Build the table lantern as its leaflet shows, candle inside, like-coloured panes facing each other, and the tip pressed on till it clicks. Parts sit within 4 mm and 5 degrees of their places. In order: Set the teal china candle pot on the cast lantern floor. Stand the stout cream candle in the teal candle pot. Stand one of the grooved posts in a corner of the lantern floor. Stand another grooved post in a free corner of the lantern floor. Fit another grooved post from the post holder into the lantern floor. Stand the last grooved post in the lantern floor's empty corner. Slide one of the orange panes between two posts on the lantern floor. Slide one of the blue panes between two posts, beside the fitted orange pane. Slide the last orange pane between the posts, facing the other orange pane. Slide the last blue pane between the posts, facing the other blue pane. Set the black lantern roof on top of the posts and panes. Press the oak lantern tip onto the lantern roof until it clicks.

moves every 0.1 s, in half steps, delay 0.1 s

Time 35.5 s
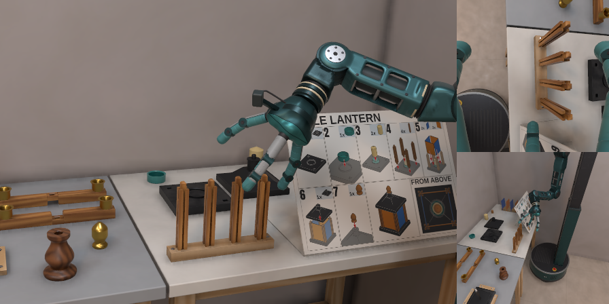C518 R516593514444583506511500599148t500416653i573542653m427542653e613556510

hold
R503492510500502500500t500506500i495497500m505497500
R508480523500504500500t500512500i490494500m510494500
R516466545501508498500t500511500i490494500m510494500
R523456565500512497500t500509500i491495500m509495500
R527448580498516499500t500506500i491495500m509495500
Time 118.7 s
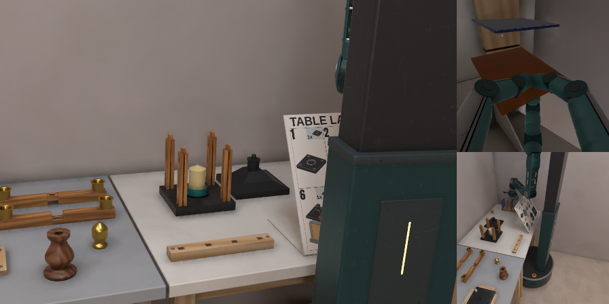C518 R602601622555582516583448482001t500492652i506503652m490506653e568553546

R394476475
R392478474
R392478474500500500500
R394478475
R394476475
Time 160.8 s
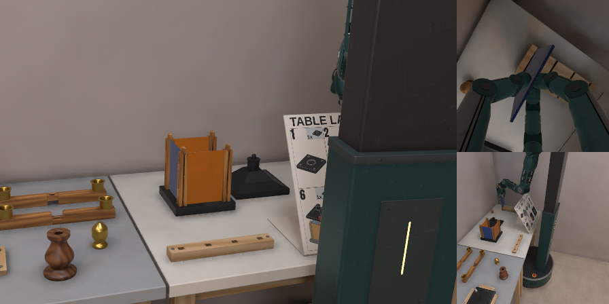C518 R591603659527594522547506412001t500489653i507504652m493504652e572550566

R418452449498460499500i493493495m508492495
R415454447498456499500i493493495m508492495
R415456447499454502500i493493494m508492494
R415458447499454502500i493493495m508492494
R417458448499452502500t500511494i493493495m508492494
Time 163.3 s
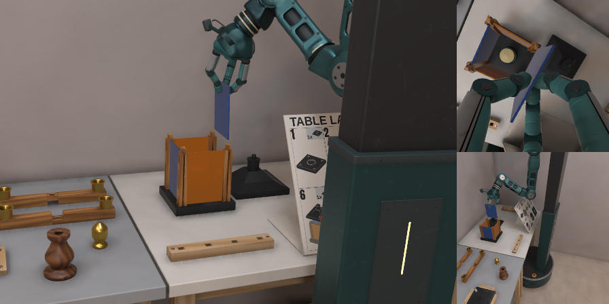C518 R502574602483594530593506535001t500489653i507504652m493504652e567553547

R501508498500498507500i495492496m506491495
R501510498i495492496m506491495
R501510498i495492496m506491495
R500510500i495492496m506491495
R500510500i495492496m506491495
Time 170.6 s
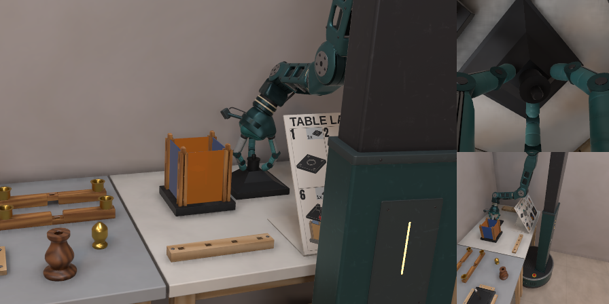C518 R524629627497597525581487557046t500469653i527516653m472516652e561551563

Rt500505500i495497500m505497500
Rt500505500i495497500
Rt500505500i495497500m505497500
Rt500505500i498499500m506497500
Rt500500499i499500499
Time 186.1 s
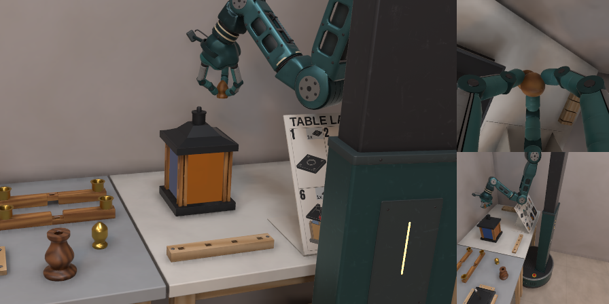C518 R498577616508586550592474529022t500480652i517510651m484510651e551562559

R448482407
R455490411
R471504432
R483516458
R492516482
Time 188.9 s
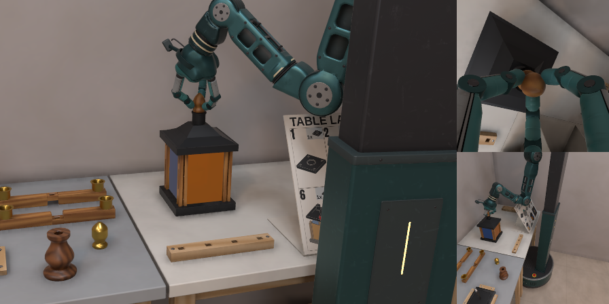C518 R488582596505587548593479529022t500481651i517510651m484509651e553563552

R500520500t500522488i473482482
R500524500i473482482m526484483
R500526500i472484481m527484481
R499530502
hold
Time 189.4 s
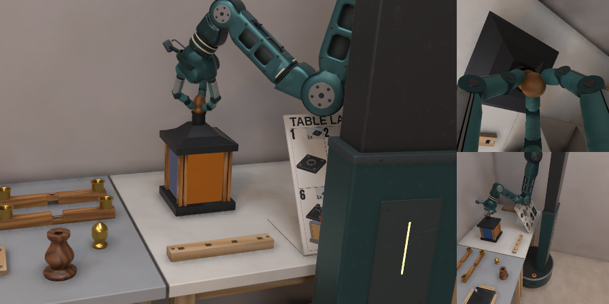C518 R488583596505587549593479529021t500481651i517510651m484509650e553563552

hold
hold
R499522502
R499516502
R499508502
R497502501
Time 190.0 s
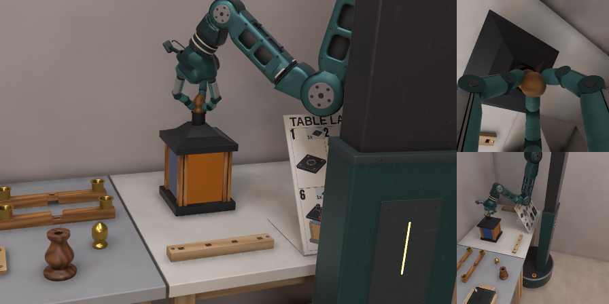C518 R488583596505587548593478529021t500481651i518510651m485509650e553564552

R499498502
R500492500
R500492500
hold
hold
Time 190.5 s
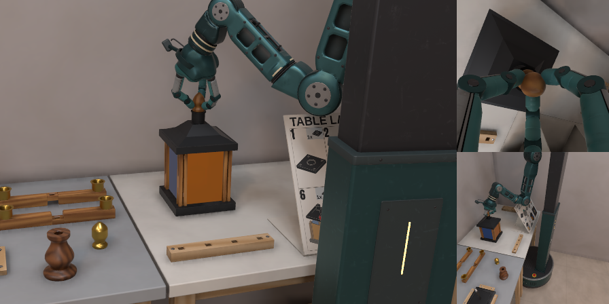C518 R488582596506588548593478529021t500481651i517510651m485509650e552563553

hold
R500500500
R500504500t500517492i478487487m520488488
Rt500506498i492495497m507496497
Rt500499500i501500500m499500500
hold
Rt500499499i501501499m499501499
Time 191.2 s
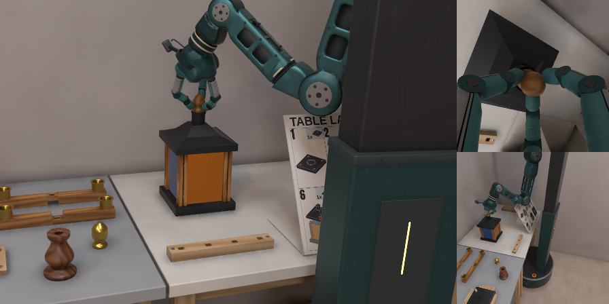C518 R488583596505588548593478529026t500478652i519511652m483510651e553563552

Rt500498499i501501499m499501499
Ri502501500m498501500
Rt500498500
Rt500499500
Rm499501500
Rt500498501i501501500m497502501
hold
Rt500498501i502501500m497502501
R500498500m498501501
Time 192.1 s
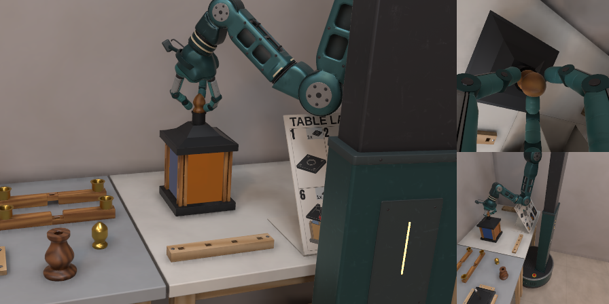C518 R488583596505588548593478529034t500474652i522513652m478512651e553563552

R500482500i501501501
R500462500
R500442500
R500430500
R500436500
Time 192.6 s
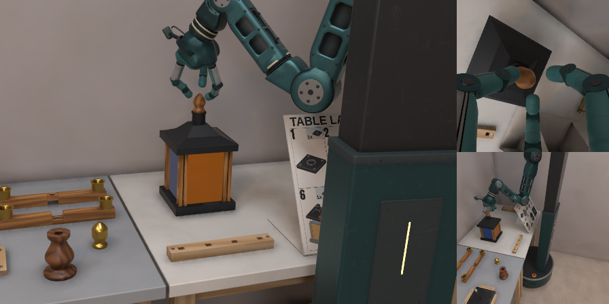C518 R488571596505588548593479529036t500474652i523514653m477513652e546562555

R500454500
R500476500
hold
hold
hold
R500494500
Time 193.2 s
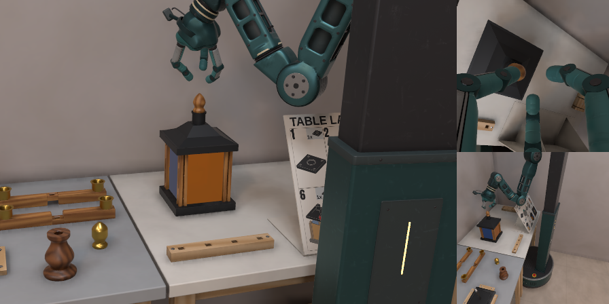C518 R488565596505588548593478529036t500474652i523514653m477513652e542560557

R500482500e500482500
R500466500e502464501
R500454500e502454501
R502454501e500454500
R502460501e503458499
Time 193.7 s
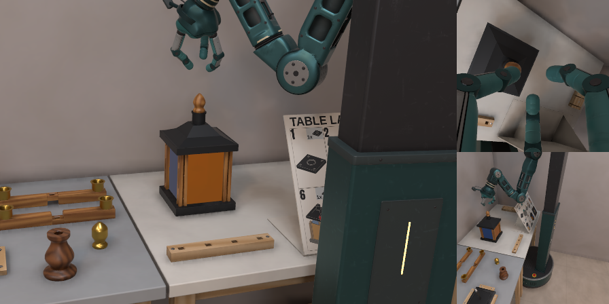C518 R488556596505588548593478529036t500474652i523514653m477513652e541551557

R500478500e505474499
hold
hold
hold
hold
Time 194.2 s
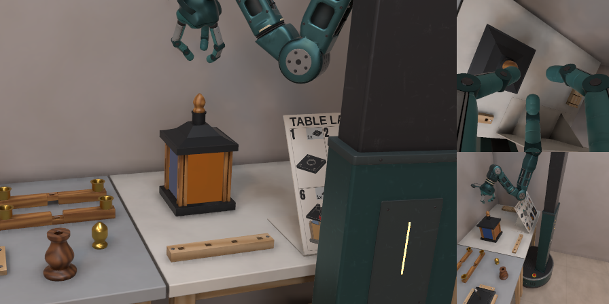C518 R488553596505588548593478529036t500474652i523514653m477513652e542548557

hold
hold
hold
hold
hold
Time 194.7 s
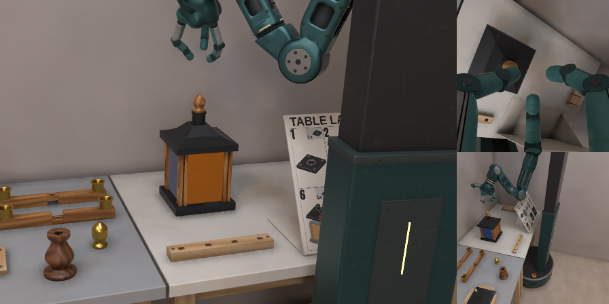C518 R488553596505588548593478529036t500474652i523514653m477513652e542548557

hold
hold
hold
hold
hold
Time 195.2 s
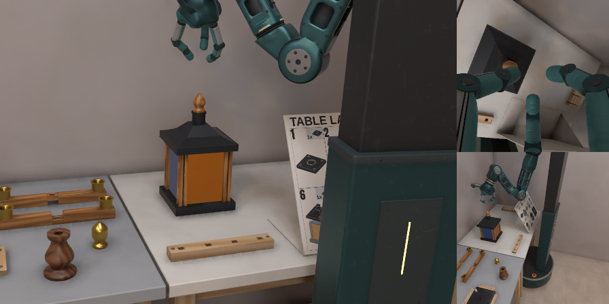C518 R488553596505588548593478529036t500474652i523514653m477513652e542548557

done
